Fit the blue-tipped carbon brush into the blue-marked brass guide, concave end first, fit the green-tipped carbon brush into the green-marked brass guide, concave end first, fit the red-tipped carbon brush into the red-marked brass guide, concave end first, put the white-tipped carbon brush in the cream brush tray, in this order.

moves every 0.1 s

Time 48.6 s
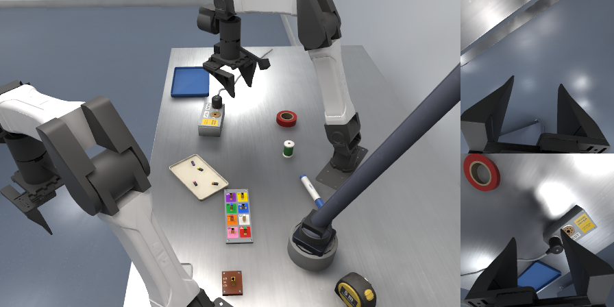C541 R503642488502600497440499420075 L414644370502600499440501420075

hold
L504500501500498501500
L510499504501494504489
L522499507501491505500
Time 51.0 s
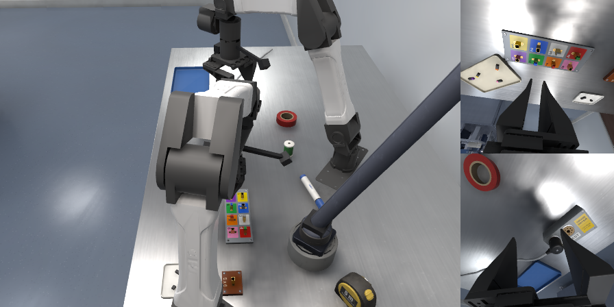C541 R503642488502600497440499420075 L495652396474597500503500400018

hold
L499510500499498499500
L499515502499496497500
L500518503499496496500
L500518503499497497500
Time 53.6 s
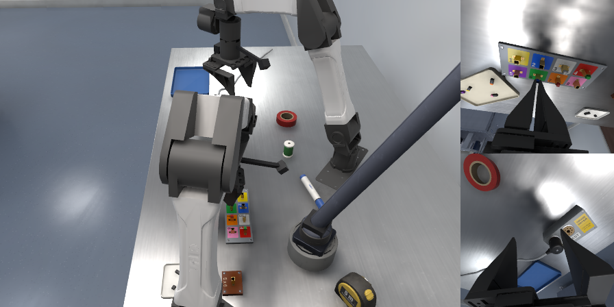C541 R503642488502600497440499420075 L496662398478598499507500400005

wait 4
L500496499499500500500
L499486501501500500500
L499479502
L500478502
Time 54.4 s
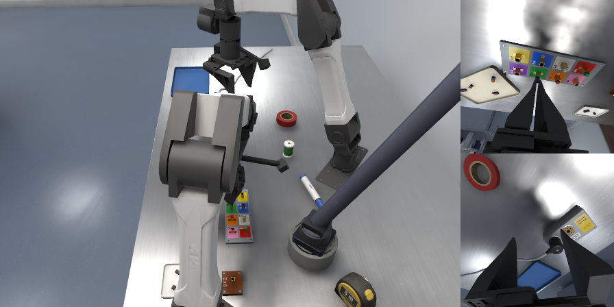C541 R503642488502600497440499420075 L496660398478597498507499400005

L501483502500504500500
L501490501498508500500
L501493501497514500500
L503496501496518501500
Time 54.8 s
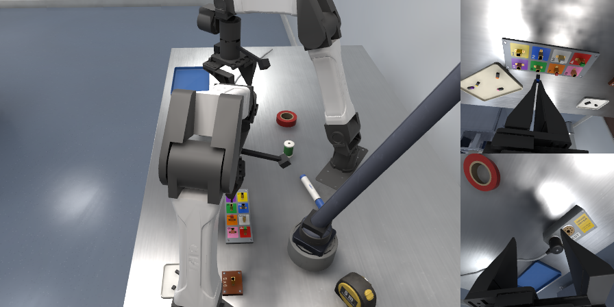C541 R503642488502600497440499420075 L496656398478597498498498400005

L503499501494521501500
L504501501493522501500
L504501501494522501500
L504500501494522501500
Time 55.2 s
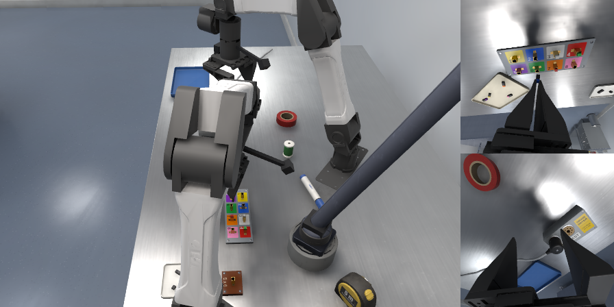C541 R503642488502600497440499420075 L497656398477597497475491403005

L504500501494522501500
L504501501494522501500
L504501501494522500500
L504501501494522500500
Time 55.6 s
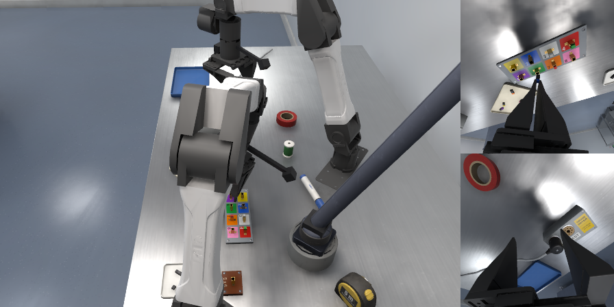C541 R503642488502600497440499420075 L499656398476597497447485417005

L504501501494522501500
L504502500494522501500
L504502500494521501500
L504502501494521500500
